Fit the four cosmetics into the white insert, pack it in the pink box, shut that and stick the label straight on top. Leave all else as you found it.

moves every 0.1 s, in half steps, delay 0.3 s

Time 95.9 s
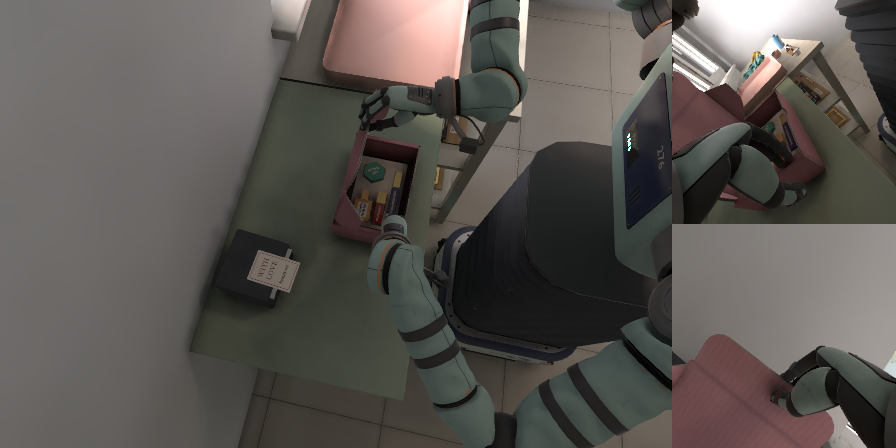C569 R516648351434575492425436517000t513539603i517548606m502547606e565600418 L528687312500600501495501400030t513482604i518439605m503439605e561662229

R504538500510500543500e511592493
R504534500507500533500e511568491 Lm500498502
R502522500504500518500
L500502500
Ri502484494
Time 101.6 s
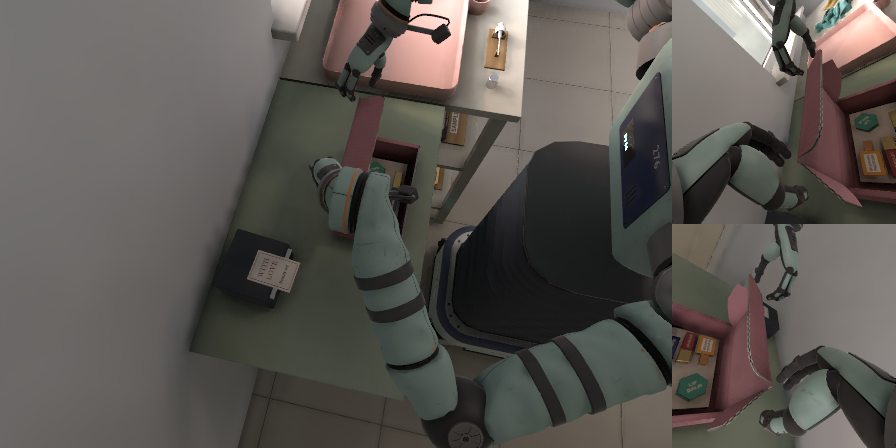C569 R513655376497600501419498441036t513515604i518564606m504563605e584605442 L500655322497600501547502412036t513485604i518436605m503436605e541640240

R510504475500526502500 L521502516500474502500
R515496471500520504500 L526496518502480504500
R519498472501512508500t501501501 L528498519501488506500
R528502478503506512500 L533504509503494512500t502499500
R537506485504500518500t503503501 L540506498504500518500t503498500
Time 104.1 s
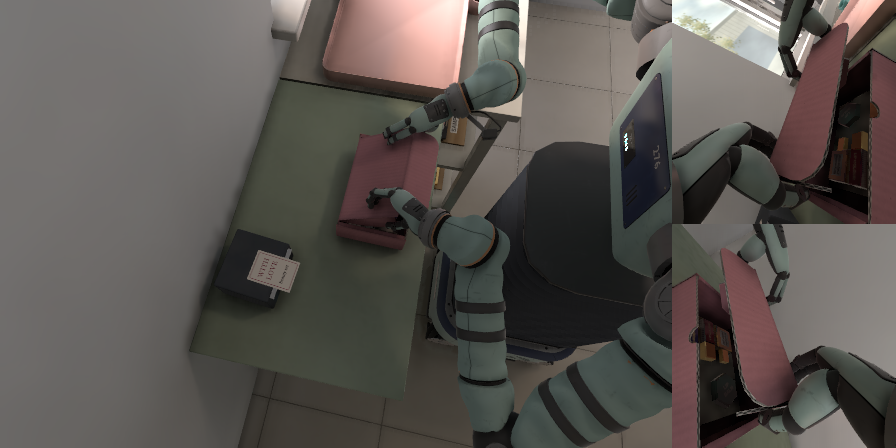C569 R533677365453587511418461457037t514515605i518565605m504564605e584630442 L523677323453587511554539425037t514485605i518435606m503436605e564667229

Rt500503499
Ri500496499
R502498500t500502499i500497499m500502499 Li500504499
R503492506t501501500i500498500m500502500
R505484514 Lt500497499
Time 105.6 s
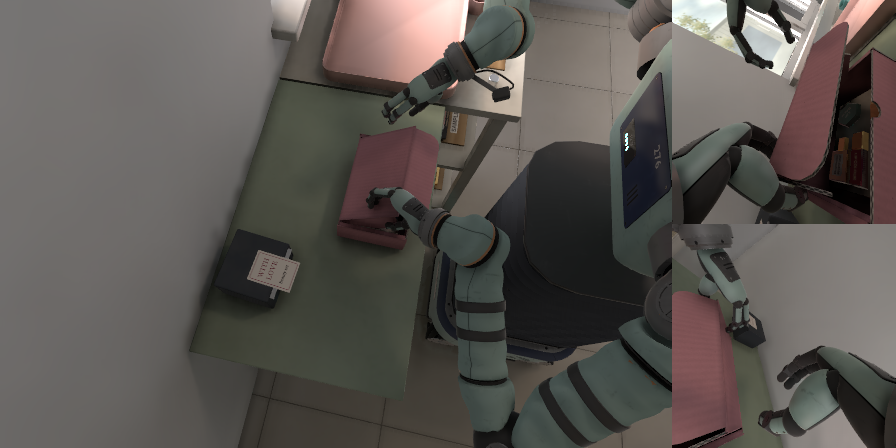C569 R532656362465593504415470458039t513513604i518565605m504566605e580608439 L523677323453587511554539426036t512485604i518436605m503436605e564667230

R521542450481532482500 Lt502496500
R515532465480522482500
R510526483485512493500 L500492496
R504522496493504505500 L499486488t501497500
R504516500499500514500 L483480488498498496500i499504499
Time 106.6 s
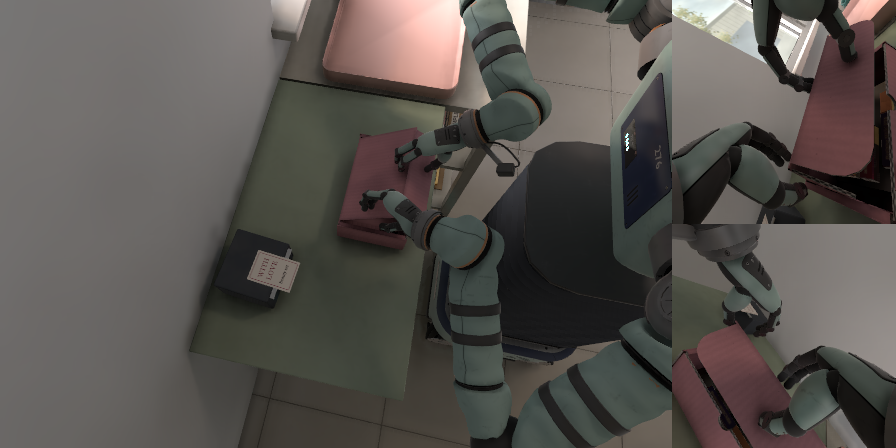C569 R539672345473596499404473497040t513513604i518566605m504566605e564623419 L519675321457590509557535426031t514482604i517441605m503436605e561662229

L472534594496518459500i500499500
L483538599495520465500
L486542593493520471500
L485548583488516475500
L491546553491510485500
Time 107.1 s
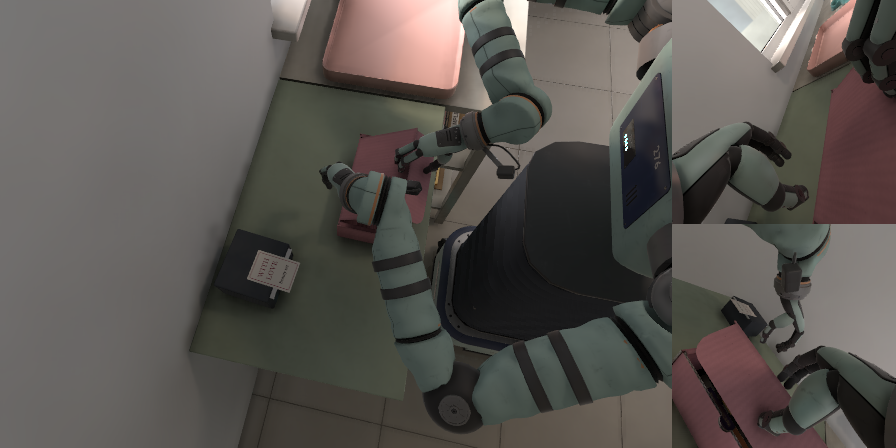C569 R539673345470596499405470497040t513513605i518566605m504566605e564624419 L503679337496600504558506419036t513485604i517437605m503437605e544652249

Rt500500499 L500540520496504496500
Rt499500499 L504524502
L504508498
hold
Rt500501500
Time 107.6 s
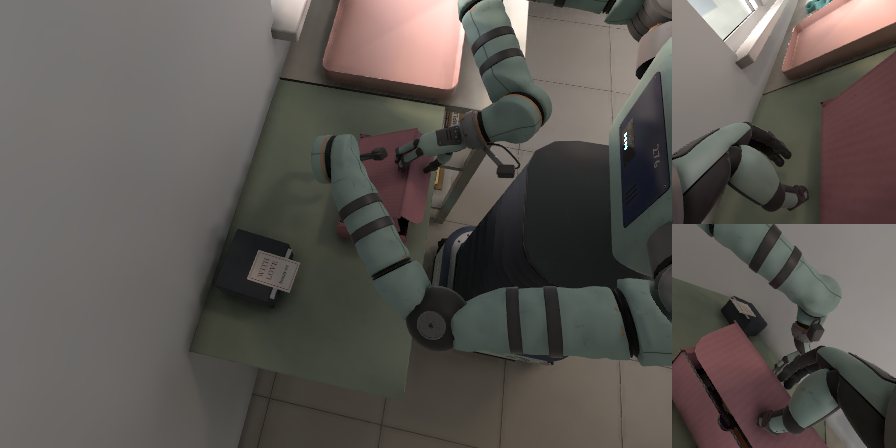C569 R539673345470596499405470497040t513513605i518566605m504566605e565624419 L500691354516599496548489413036t513485604i518437605m503437605e540651271

hold
L506498497
R502498500500500502500 L513500493
R502502500501500510500t499502500 L510500495
R502508498500500520500
R500512498500500524500
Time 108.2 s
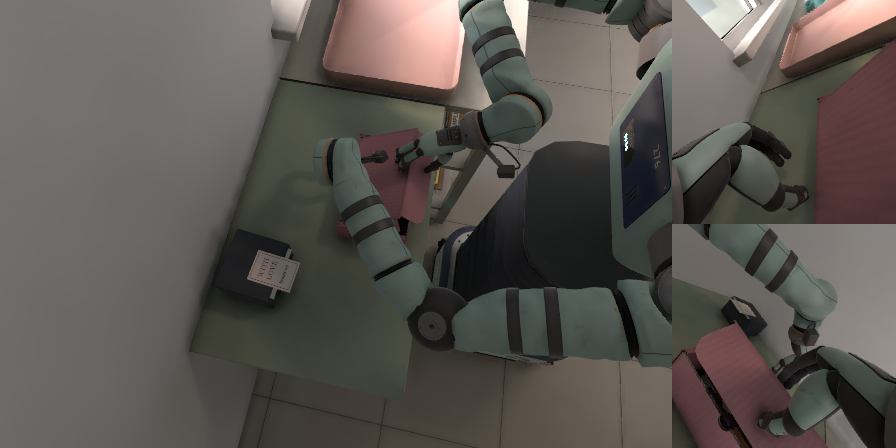C569 R539673345470596499405470497041t513512604i518566605m504566605e565624419 L501692354515599496548489413036t513485604i518437605m503437605e540651271

R500514500500500524500
R498516502498500522500
R496518502498500520500t501501500
R494520501501500514500e508528503
R494522501501498508500e510524505
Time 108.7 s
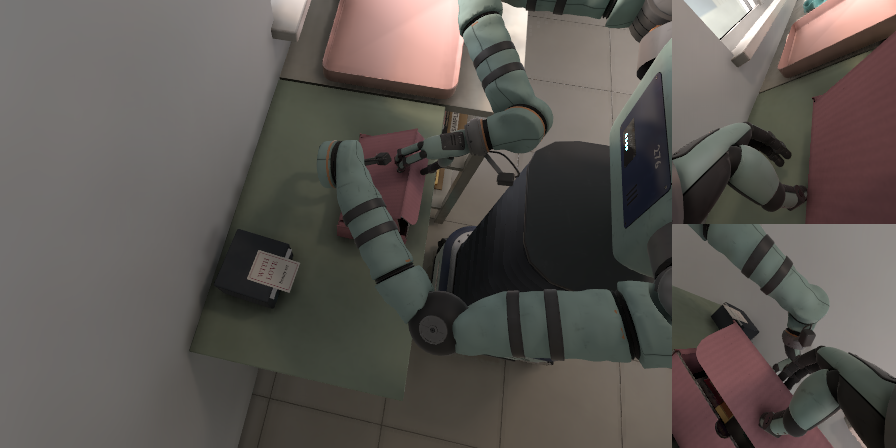C569 R538675345455589499411455497040t512513604i518566605m504566605e565631418 L502693353515599496548490413036t513485604i518437605m503437605e541652270

R498522500499500506500t501502500
R504520500499500506500
R506518499500500496500 L504498498
R508520497500500482500t501502500
R508522497501500470500i500499500m500499499e492478499 Lt502502501
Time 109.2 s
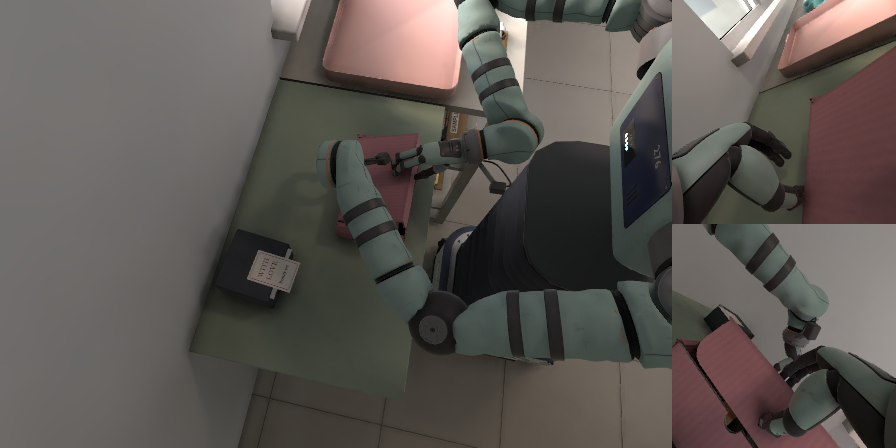C569 R536681345445583498417445497041t512513604i518566605m504566605e568640418 L502692353515599496548489413035t512485604i518437605m503437605e541652270

R506524497502500460500t500506499i500493500m500494499
R502528496502500456500t500506499 Lt503503501
R502534498502498454500 Lt504503500
R504546498504498456500m501488501
R498500500500500500500t500501500 L498500500t505504500
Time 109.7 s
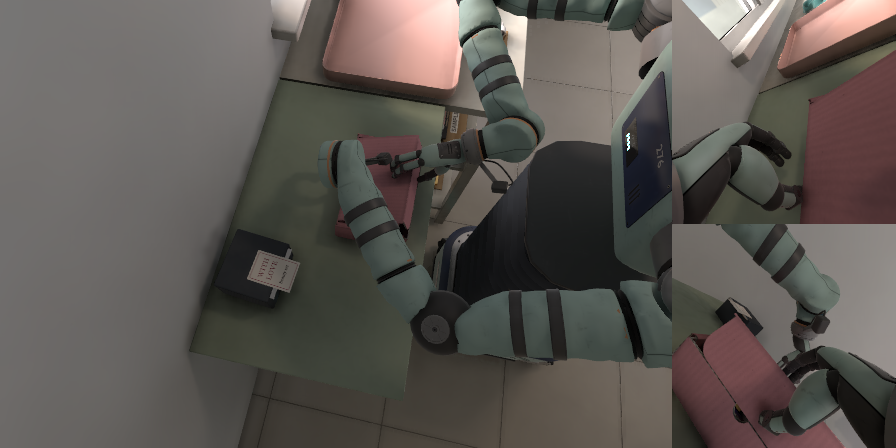C569 R538682345458591498409458497048t513515604i517576605m503576604e567636419 L502692353515599496547490413034t511483604i518437605m503437605e541652270

R498500500 Lt506505501
Rt500501500m501491500 Lt502502500
Lt499500500
Lt498498500
R504506498 Lt498499500
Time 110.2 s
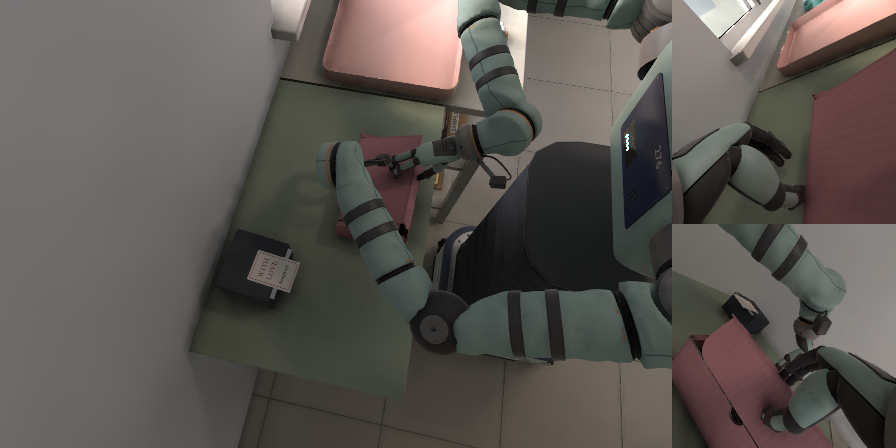C569 R537681345466594498406466497042t513517604i517571605m503571605e566633419 L502693353516599496547489413037t514486605i518437605m503437605e541652270

R504504498m500494500
R504502498
hold
R502500500
R502498500
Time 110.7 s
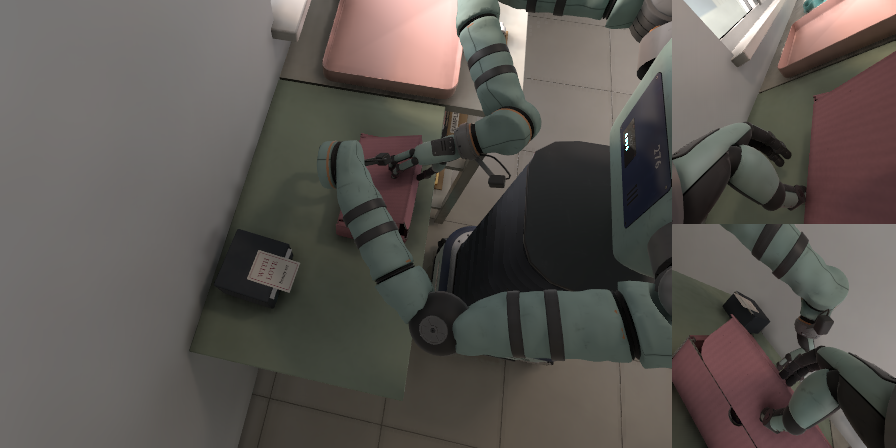C569 R537680345467594499406467497041t513517604i517571605m503571605e566632419 L502693353515599496548489413036t513485605i518437605m503437605e541652270

R502498500
R502494500 L504496502500502500500
R500488502500502500500i500495500 L507494507500504500500
R496486502500504500500t499506500 L507494507500504500500
R494486501500502498500t499505500i500496500
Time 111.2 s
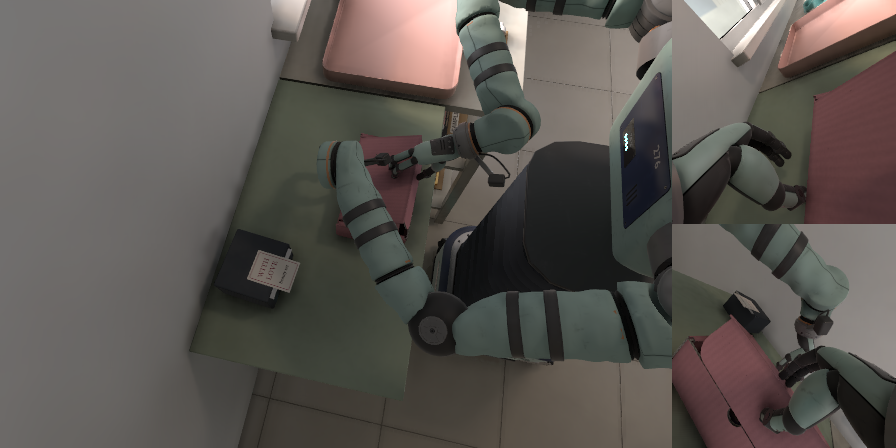C569 R537680345468595499405468497040t514516604i517569605m503569605e566631419 L502693353515599496548490413036t513485605i518437605m503437605e541652270

R492492501500502500500i500497500m500498500
R490498503502502504500
R492506503501500510500t500504499i501500500m500499500 Lt503501500
R496512502499500512500t500503499i500501500
R498510500499500510500t500502500m500501500 Lt504502500
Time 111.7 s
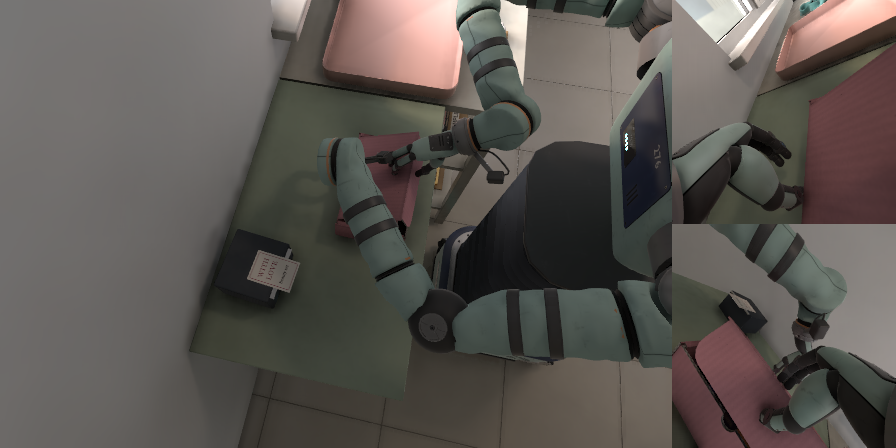C569 R536677346469595499405469499036t513516605i517565605m503565605e566630420 L502692354515599496545489412035t511484604i518437605m503437605e541651271

R498504500t500501500
R500502500t500498500 Lt505503500
Rm500501500
Rt499499500 Lt506503501
L504498498t506504501
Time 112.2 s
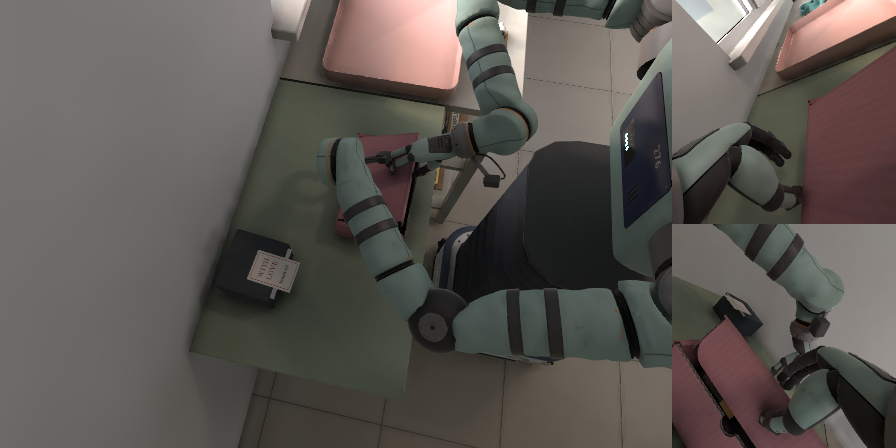C569 R534679346462592499408462499038t513514604i517565605m503564605e566633420 L502692354515599496545489412034t510483604i518437605m503437605e541651271

hold
R502502500499498506500
R506510501501498514500t499503500e502510498
R508514501500498518500t499504500
R508516499501500516500t498505500
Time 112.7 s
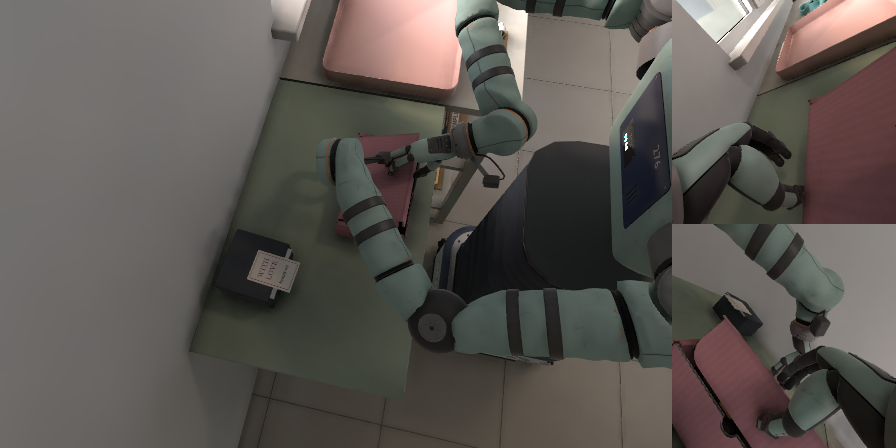C569 R534679346462592499408462499042t513510604i517565605m503565605e566633420 L502692354515599496545489411035t512484604i518437605m503437605e541651270

R510514499 Lt505504500
R512512497500500496500t499505500
R510512497499498484500t499505500
R506510499500498472500
R504512498501500464500i501499500e490464501
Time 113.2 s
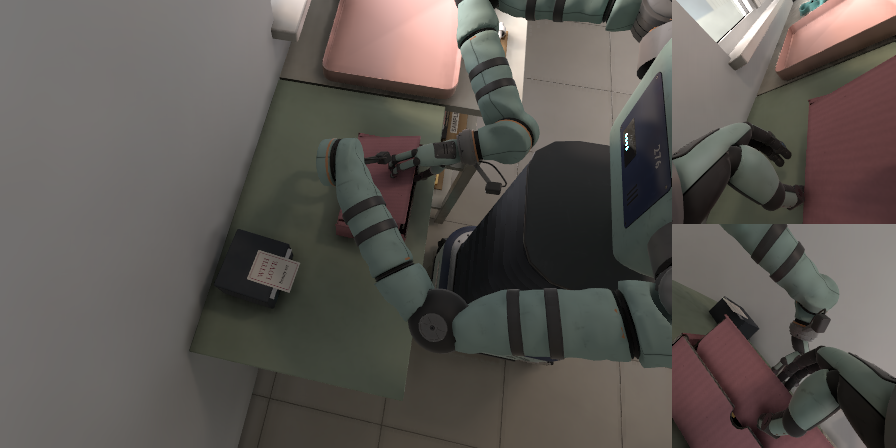C569 R536682346452588499412452498041t513512604i517566605m503565605e568638419 L502692354515599496545489411035t513485604i518437605m503437605e541651271

R504514498501500464500i501499500e490464499
R504516498501500468500m501499501 Lt503502501
R504516498500500476500i500499500
R504514498499500486500
R502510498501500494500t500499500m501497500 Lt502502500
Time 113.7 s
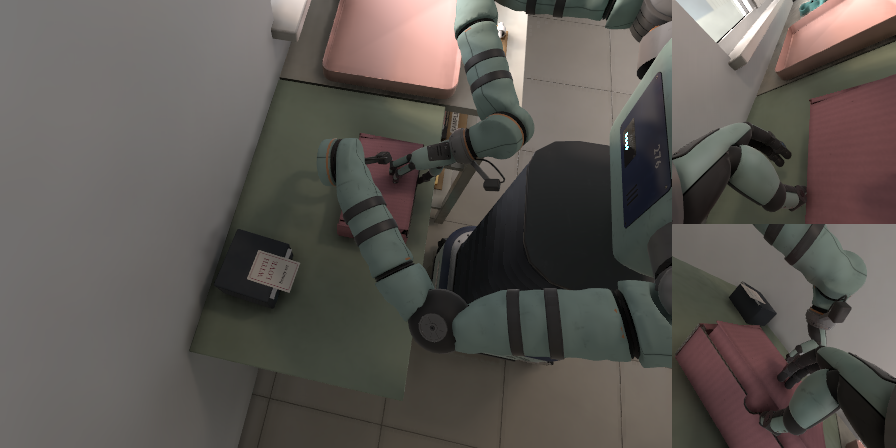C569 R538686346475597499403475497039t512515605i518566605m503566605e566633419 L502692354515599496545489412037t514486604i518437605m503437605e541651270

R502506498 Lt502501500
Rt501500500m500496500 Lt501501500
Rt501500500m500496500
R504496500i500495500m500494500 L500492500t499495500i500505500m500505500
R503484506 L496482502
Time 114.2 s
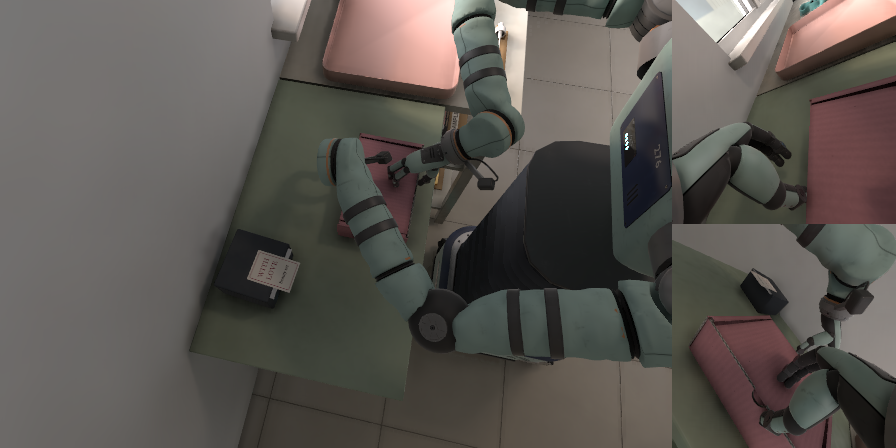C569 R538689346486599500401486498040t512514605i518565605m504567605e566631419 L502692354515599496545489412037t514486605i518437605m503437605e541651270

R503474508i500495500m500495500 L494468501t498494499m500505500
R505474509t500503500i500499500m500499500 L498454500i500501500m500501500
R504480504t500507499i500497499m500499499 L505452494503488506500t500493498i500504499m500502499
Rt500505500i500498500m500498500 L507460485509466517500t500500499i500501500m500501500
Rt500501500i500499500m500499500 L508474473514450525500t500497500i500503500m500502500
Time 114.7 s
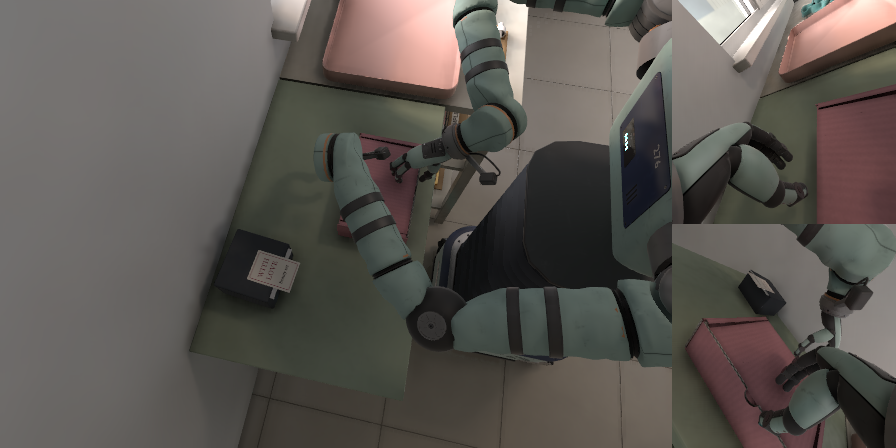C569 R539686347486599500401486498034t513514605i518560605m504561605e566629420 L501688354515599496546489412027t513481605i518441605m503441605e540650271

Rt500503500i500497500m500498500 L512490461515446531500t500494499i500504499m500503499
R493486507500492498500t500501500i500500501 L515500449515448535500t501491499i500506499m500503499e535554447
R480464520501478494500t500503500i500498500 L514502437515450539500t500502501i500498501m500499501
R467452529501466490500t500501500i500501500 L513500423512452545500i500496501m500498501
R461450533503458490500 L512498409512456549500
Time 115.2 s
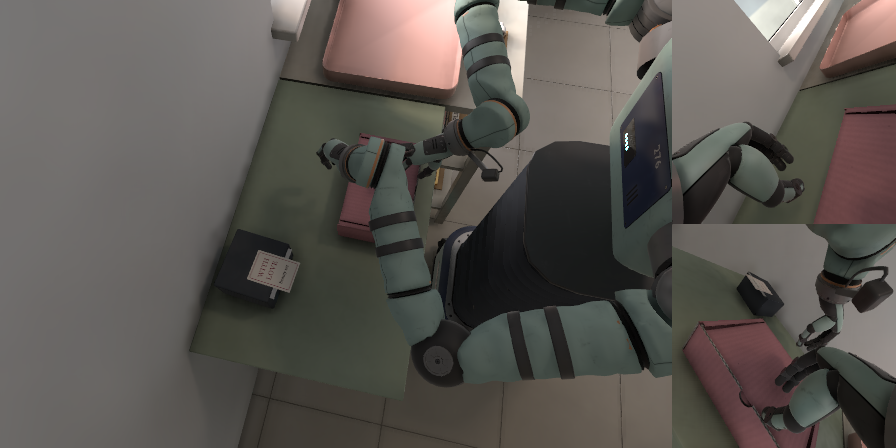C569 R538683348487599499401487495026t513520604i518557605m504559605e567627423 L503681346489599509577514438016t513474603i518446604m503445604e544655257

R459458534503454490500t500499500 L507500394513462551500e569544422
R457472534503456490500 L502504384515470554500e572524408
R459486530503458492500 L497510381515480552500e571506402
R463498527505462494500 L488516384517488552500e568494408
R474500520502472496500 L477522396518494550500e559488425
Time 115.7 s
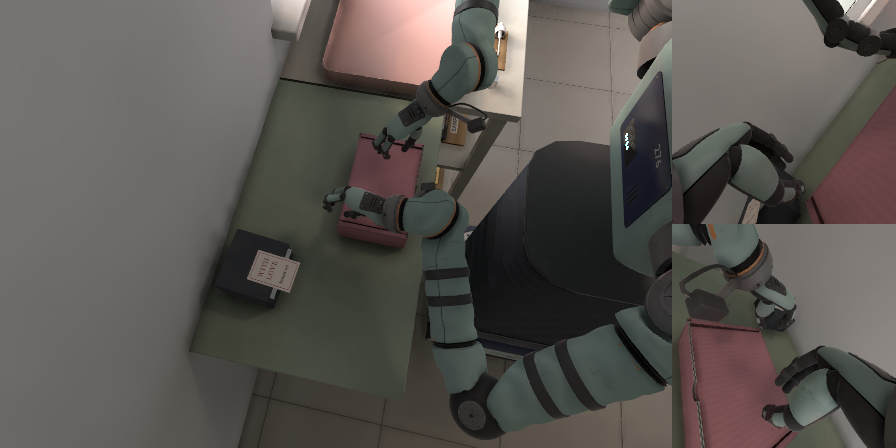C569 R529673356496600499407496462026t513520604i518558605m504559605e574615434 L503680323447584511580553472023t513478605i518442605m503443605e557667242

R489498509 L464530406516500546500e545488450
L454530430511504537500e520494478
L447520463506504523500
L455510488503502510500
R502498502
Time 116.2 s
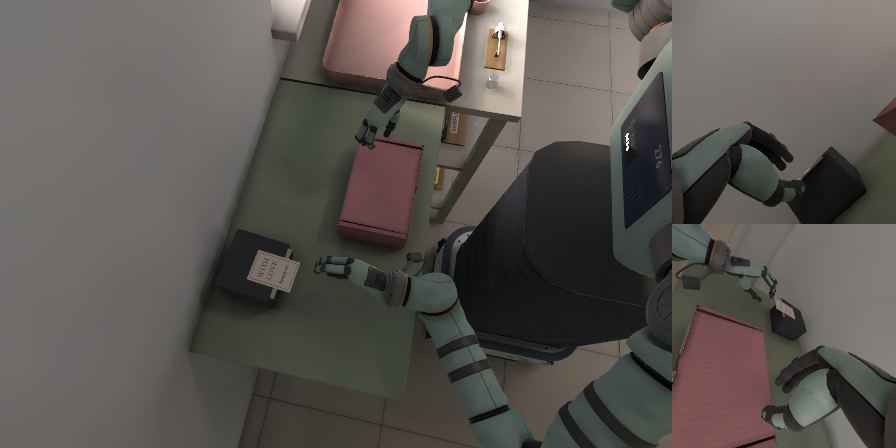C569 R522673361501600500419501441026t513520604i518558605m504559605e577611437 L494686294414548519547588489024t513479605i518442605m503443605e574665219

L498496502
hold
hold
hold
L492496503t500496500i500502500m500503500
